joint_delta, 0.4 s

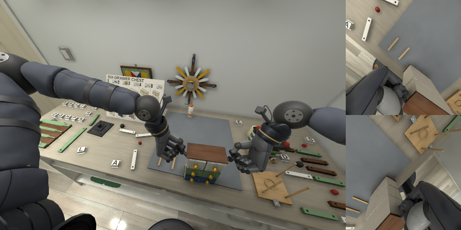R joints 112 57 -112 122 125 -73 145, 366 -122 198, -22 84 -50, -21 -54 -82, 0, tips 21 44 80, 17 49 125, 6 44 75, -10 40 66, -22 38 60. L joints 118 42 -116 131 110 -50 159, 356 24 197, -14 -86 -50, -8 -49 87, 0, tips 21 -44 80, 17 -49 125, 6 -44 74, -10 -40 66, -23 -38 59. Torso joints 703. Base. Head 13 42. Camera 132 18 581, 73 17 -66, 22 -98 0

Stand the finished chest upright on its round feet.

R499510500500500495492500t501500501i497507502m500500500r500500500l500500500 L500509499503500497493500t500500500i500498501m500500500r500500500l500500500 B500500500
